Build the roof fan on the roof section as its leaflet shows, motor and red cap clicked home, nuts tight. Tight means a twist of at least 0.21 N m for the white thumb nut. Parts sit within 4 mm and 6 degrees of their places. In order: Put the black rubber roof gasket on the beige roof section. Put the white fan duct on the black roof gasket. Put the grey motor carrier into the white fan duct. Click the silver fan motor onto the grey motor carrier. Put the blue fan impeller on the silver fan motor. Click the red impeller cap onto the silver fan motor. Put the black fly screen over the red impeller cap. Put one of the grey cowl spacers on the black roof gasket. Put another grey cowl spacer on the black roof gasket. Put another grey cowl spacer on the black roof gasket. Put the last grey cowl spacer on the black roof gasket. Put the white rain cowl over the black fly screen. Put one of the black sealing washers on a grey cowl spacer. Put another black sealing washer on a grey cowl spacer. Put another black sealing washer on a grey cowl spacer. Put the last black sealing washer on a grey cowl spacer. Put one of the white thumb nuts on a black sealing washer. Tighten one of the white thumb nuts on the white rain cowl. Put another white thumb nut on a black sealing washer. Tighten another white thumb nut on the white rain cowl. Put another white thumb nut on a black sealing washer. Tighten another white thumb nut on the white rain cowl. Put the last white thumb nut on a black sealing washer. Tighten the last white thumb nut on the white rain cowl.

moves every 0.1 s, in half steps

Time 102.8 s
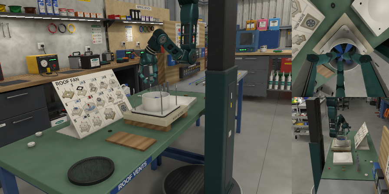C515 R499555539500600499595499468022t500479651i516509651m484509651e558529574

R478478551502524500500t500497502
R477476559502528500500i503502501
R480482555502528500500
R485492550502524500500
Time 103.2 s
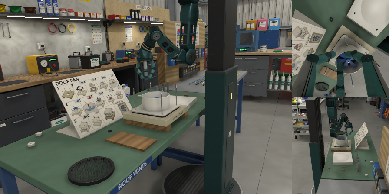C515 R495551551500600499586499449029t500477653i520511652m480511652e556529573

R486502554502526500500
R488510563500530500500
R492514568500532500500
R493516572502532500500
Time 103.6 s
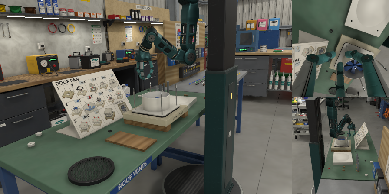C515 R493553563500600498575499434029t500477653i520512652m480511652e557529575

R496518575502534500500
R502518576502536500500
R507518574502536500500
R511516571502534500500
